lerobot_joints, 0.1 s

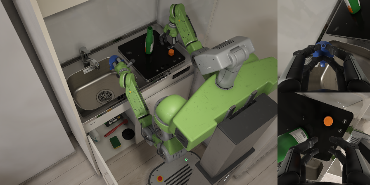R joints 10 33 60 25 126 151 -87, 641 -261 842, 8 12 -99, -95 -30 -11, 29, tips 19 -22 147, 18 23 147, -18 23 146, -18 -22 146. L joints -5 -15 60 76 35 -67 39, 676 78 842, 85 -33 -42, -53 -44 -72, 8, tips 19 11 146, 18 -13 146, -18 -7 146, -18 4 146. Torso joints 639. Camera -276 593 2004, 49 -33 -81, -57 -82 -1
{"right_j1.pos": 9.7, "right_j2.pos": 33.2, "right_j3.pos": 59.6, "right_j4.pos": 24.7, "right_j5.pos": 125.8, "right_j6.pos": 150.6, "right_j7.pos": -86.6, "right_grip.pos": 23, "right_thumb_x.pos": 18.6, "right_thumb_y.pos": -22.5, "right_thumb_z.pos": 146.6, "right_index_x.pos": 18.4, "right_index_y.pos": 22.9, "right_index_z.pos": 146.5, "right_middle_x.pos": -18.4, "right_middle_y.pos": 22.9, "right_middle_z.pos": 146.4, "right_ring_x.pos": -18.4, "right_ring_y.pos": -22.4, "right_ring_z.pos": 146.2, "left_j1.pos": -5.5, "left_j2.pos": -15.1, "left_j3.pos": 59.9, "left_j4.pos": 75.7, "left_j5.pos": 35.3, "left_j6.pos": -66.9, "left_j7.pos": 39.3, "left_grip.pos": 6, "left_thumb_x.pos": 18.6, "left_thumb_y.pos": 10.8, "left_thumb_z.pos": 146.1, "left_index_x.pos": 18.4, "left_index_y.pos": -13.3, "left_index_z.pos": 146.0, "left_middle_x.pos": -18.4, "left_middle_y.pos": -7.1, "left_middle_z.pos": 146.3, "left_ring_x.pos": -18.4, "left_ring_y.pos": 4.0, "left_ring_z.pos": 146.5, "t1.pos": 638.7}

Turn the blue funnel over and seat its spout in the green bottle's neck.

{"right_j1.pos": 9.5, "right_j2.pos": 33.8, "right_j3.pos": 61.6, "right_j4.pos": 22.1, "right_j5.pos": 127.2, "right_j6.pos": 150.3, "right_j7.pos": -84.6, "right_grip.pos": 24, "right_thumb_x.pos": 18.6, "right_thumb_y.pos": -22.4, "right_thumb_z.pos": 146.5, "right_index_x.pos": 18.4, "right_index_y.pos": 23.3, "right_index_z.pos": 146.6, "right_middle_x.pos": -18.4, "right_middle_y.pos": 22.5, "right_middle_z.pos": 146.4, "right_ring_x.pos": -18.4, "right_ring_y.pos": -22.7, "right_ring_z.pos": 146.2, "left_j1.pos": -3.9, "left_j2.pos": -15.8, "left_j3.pos": 59.1, "left_j4.pos": 78.8, "left_j5.pos": 40.5, "left_j6.pos": -66.3, "left_j7.pos": 27.9, "left_grip.pos": 0, "left_thumb_x.pos": 18.6, "left_thumb_y.pos": 3.7, "left_thumb_z.pos": 143.3, "left_index_x.pos": 18.4, "left_index_y.pos": -1.6, "left_index_z.pos": 141.5, "left_middle_x.pos": -18.4, "left_middle_y.pos": 4.7, "left_middle_z.pos": 140.8, "left_ring_x.pos": -18.4, "left_ring_y.pos": -9.1, "left_ring_z.pos": 140.3, "t1.pos": 636.6}
